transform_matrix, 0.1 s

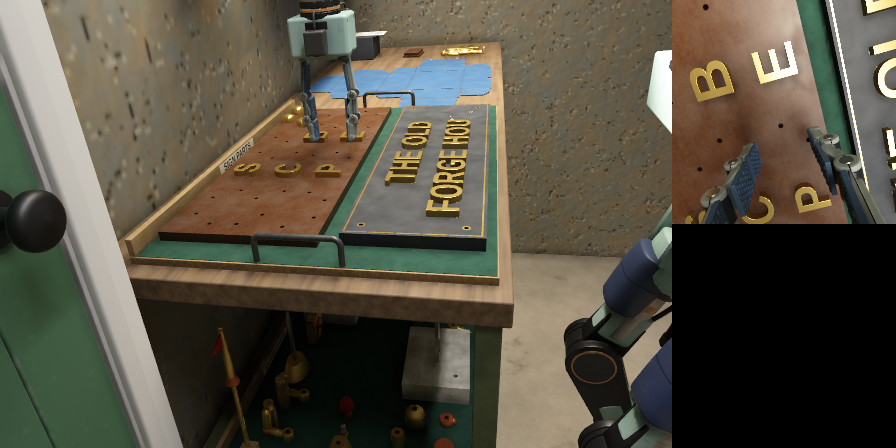R 580 -88 926, 0 0 -100, -100 1 0, 53. Base. Camera 327 777 1202, 26 -85 -46, -96 -24 -9
matrix: -0.006 -1.000 -0.004 0.580 -1.000 0.006 0.002 -0.088 -0.002 0.004 -1.000 0.926; gripper: 0.053
base: 0.000 0.000 0.000

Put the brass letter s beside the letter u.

matrix: -0.006 -1.000 0.004 0.623 -1.000 0.006 0.003 -0.061 -0.003 -0.004 -1.000 0.925
